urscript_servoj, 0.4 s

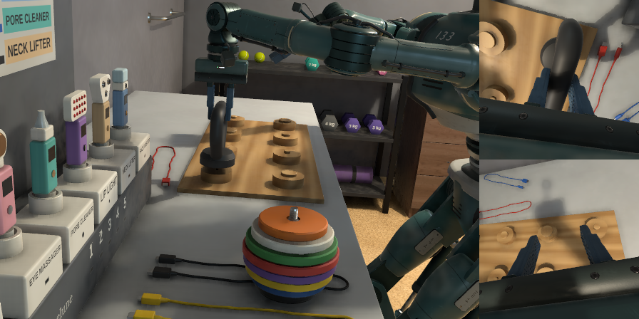R joints 95 94 -81 132 -113 58 42, 455 -354 246, 79 6 -61, 8 -100 0, 60. L joints 95 9 -87 51 -89 97 129, 595 78 165, 0 1 -100, 100 -5 0, 27. Torso joints 360. Base. Camera 554 1247 434, -1 -95 -30, -100 -1 6
servoj([1.6516, 1.6333, -1.4162, 2.3098, -1.9788, 1.0094, 0.7272]) # right
rq_move(116) # right
servoj([1.6545, 0.1612, -1.5147, 0.8857, -1.5599, 1.6852, 2.2438]) # left
rq_move(191) # left
set_torso([0.360])
set_base([0.000, 0.000, 0.0000])

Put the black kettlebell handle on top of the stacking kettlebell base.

servoj([1.6513, 1.6367, -1.4168, 2.3124, -1.9796, 1.0071, 0.7273]) # right
servoj([1.7193, 0.4029, -1.4803, 1.1299, -1.5201, 1.7694, 2.2537]) # left
rq_move(220) # left
set_base([0.000, 0.000, 0.0004])
